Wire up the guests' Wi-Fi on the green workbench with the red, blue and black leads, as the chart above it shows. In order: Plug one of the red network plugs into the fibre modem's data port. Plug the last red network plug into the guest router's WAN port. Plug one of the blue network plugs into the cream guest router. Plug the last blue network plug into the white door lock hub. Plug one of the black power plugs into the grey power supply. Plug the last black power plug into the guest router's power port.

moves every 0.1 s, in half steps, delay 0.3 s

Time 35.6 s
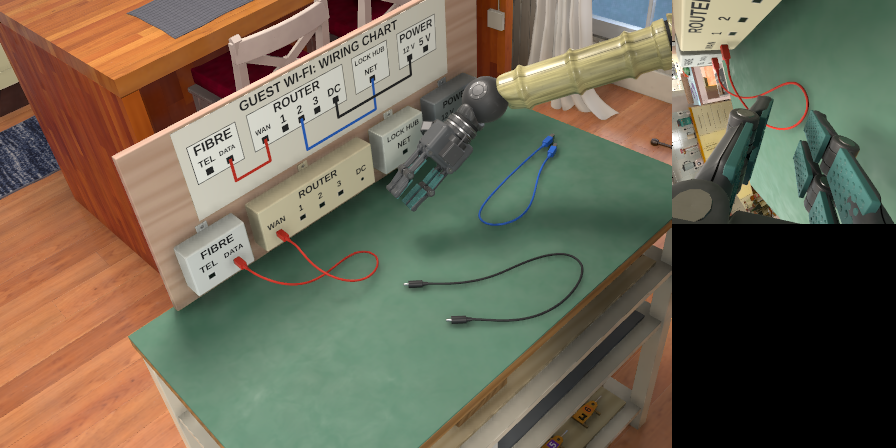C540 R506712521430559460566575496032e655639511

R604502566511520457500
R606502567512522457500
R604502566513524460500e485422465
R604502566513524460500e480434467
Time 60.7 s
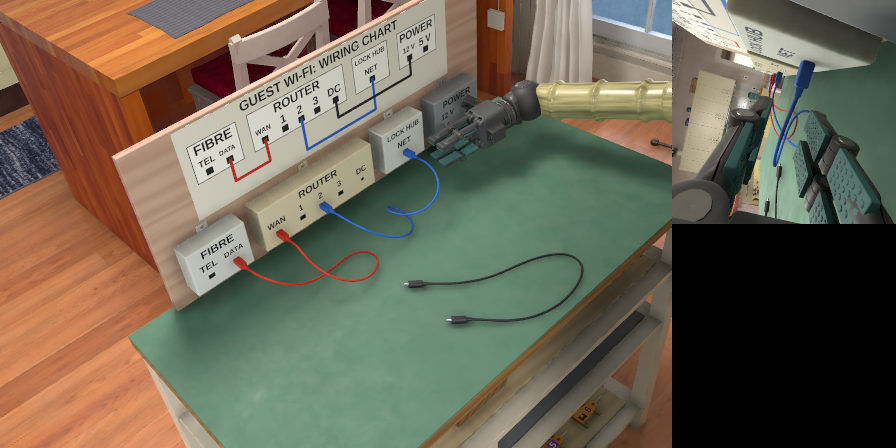C540 R527716559415513448510599509032e659682511

R425468438537498455500e433364492
R417470441535498456500
R413472439535498456500
R411472438534496458500
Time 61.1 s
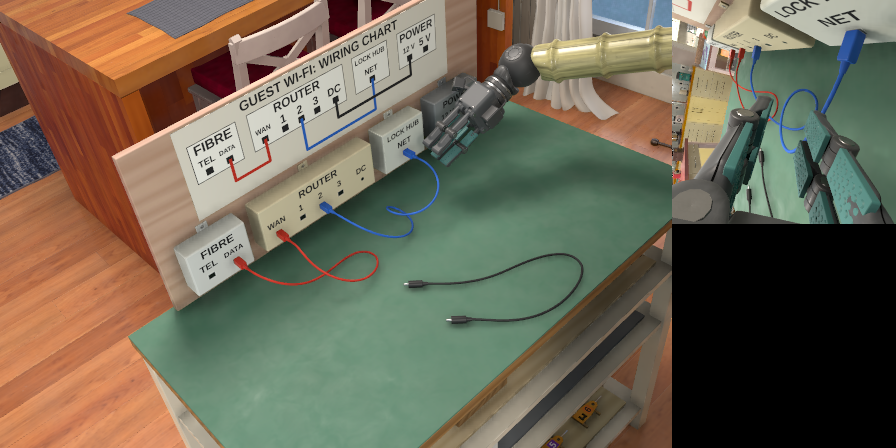C540 R521708546426551456540586533032e666653513

R410472438532496457500e357392443
R412476441532496457500e363430443
R412480443531496459500e367464445
R410484442531496459500e362488441
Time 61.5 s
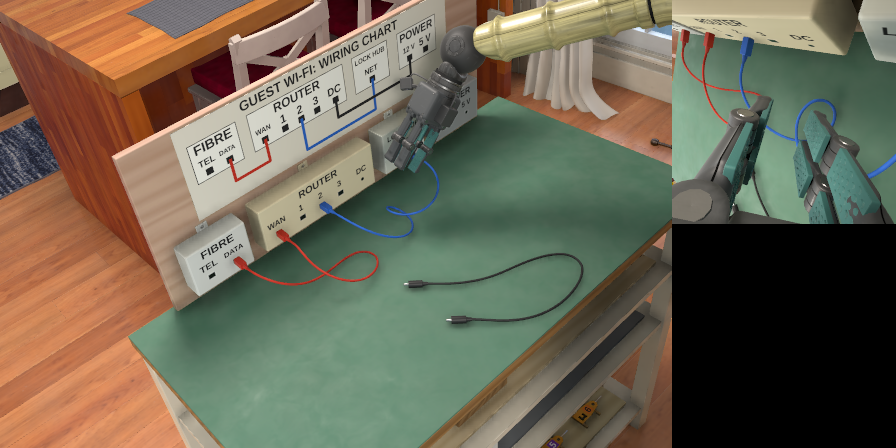C540 R502702533449581471562558553032e642624506

R413500450529498460500e361512438
R417520461525498463500e364544441
R433546483519498473500e387562454
R455566504512498483500e415562464
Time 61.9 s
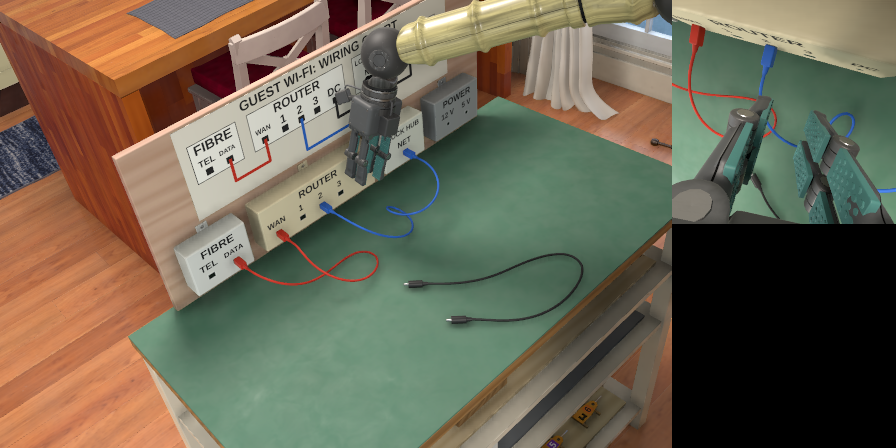C540 R483698521477597491573523564032e612614494

R475560513506498492500e446550478
R485542509503500497500e472534490
R496522505
hold
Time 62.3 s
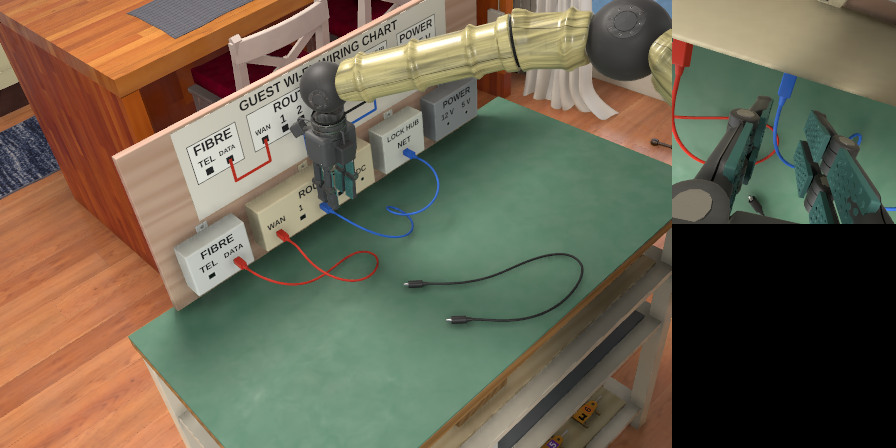C540 R470708519496600503575501566032e587625483

hold
hold
R494506499500500500492
R488514501
